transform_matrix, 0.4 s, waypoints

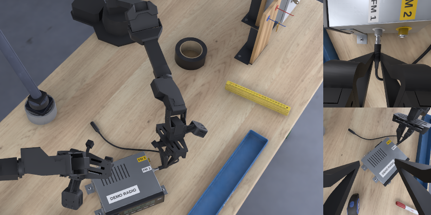R 322 -182 213, 7 54 -84, 98 11 16, 66. L 463 -23 44, 7 -42 -91, -69 63 -34, 10. Camera 708 -735 1481, -20 52 -83, 91 41 4
right matrix: -0.175 0.982 0.075 0.322 0.832 0.107 0.545 -0.182 0.527 0.158 -0.835 0.213; gripper: 0.066
left matrix: -0.716 -0.695 0.068 0.463 -0.653 0.632 -0.419 -0.023 0.248 -0.344 -0.906 0.044; gripper: 0.010

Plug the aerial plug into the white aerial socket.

left matrix: -0.714 -0.697 0.071 0.463 -0.656 0.629 -0.416 -0.023 0.245 -0.344 -0.907 0.044; gripper: 0.000
